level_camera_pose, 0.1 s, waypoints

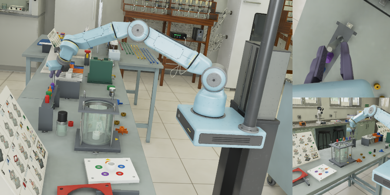R -397 456 1694, -38 87 33, 65 0 76, 27. Base. Camera 1421, 4 29 96, 99 -12 0
R401614674462587533565500576027 B500500500

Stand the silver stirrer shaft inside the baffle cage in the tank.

R399618675463586534565499576028 B500501500
